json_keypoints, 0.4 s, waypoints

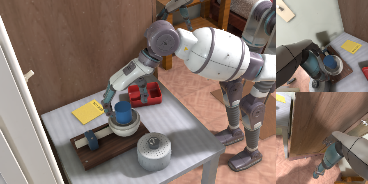R 360 -193 884, 0 0 -100, 89 -47 0, 119, tips 21 -14 152, 30 130 154, 6 130 155. L 766 306 970, 0 0 -100, -100 -4 0, 94, tips 21 -1 153, 30 -117 155, 6 -115 155. Base. Camera 951 1017 1659, -23 -72 -66, -94 35 -6
{"right": {"points": [359.7, -192.8, 1003.7, 298.1, -161.0, 883.6, 421.2, -225.7, 883.8], "thumb": [21.3, -13.6, 151.9], "index": [29.9, 129.6, 153.6], "middle": [5.7, 130.3, 154.5]}, "left": {"points": [765.3, 306.0, 1089.7, 708.6, 303.6, 969.5, 822.9, 308.0, 969.9], "thumb": [21.4, -1.1, 153.1], "index": [29.8, -116.7, 154.7], "middle": [5.9, -114.9, 154.9]}, "base": [0.0, 0.0, 0.000]}

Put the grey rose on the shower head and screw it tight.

{"right": {"points": [359.3, -192.1, 1003.8, 297.7, -160.4, 883.7, 420.8, -225.1, 884.0], "thumb": [21.2, -13.5, 151.9], "index": [30.0, 129.5, 153.6]}, "left": {"points": [732.8, 389.6, 1089.3, 668.6, 362.3, 969.4, 796.3, 417.2, 969.2], "thumb": [21.2, 16.4, 150.2], "index": [29.9, -133.6, 151.5], "middle": [5.8, -132.2, 152.9]}, "base": [0.1, 0.0, 0.000]}
